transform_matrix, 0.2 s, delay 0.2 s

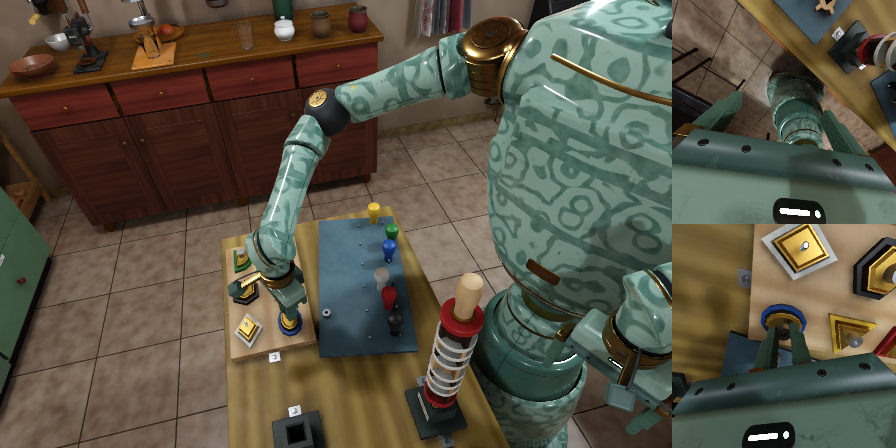R 491 -334 64, -1 0 -100, -1 -100 0, 17. L 282 157 220, 4 0 -100, 0 -100 0, 110. Base. Camera 687 140 810, -42 -58 -70, -78 63 -6
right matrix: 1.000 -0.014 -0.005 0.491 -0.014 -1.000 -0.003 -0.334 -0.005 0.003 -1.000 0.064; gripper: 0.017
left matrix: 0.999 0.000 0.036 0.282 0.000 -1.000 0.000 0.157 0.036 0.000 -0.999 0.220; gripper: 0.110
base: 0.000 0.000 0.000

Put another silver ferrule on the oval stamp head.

right matrix: 1.000 -0.014 -0.004 0.491 -0.014 -1.000 -0.003 -0.335 -0.004 0.003 -1.000 0.057; gripper: 0.000
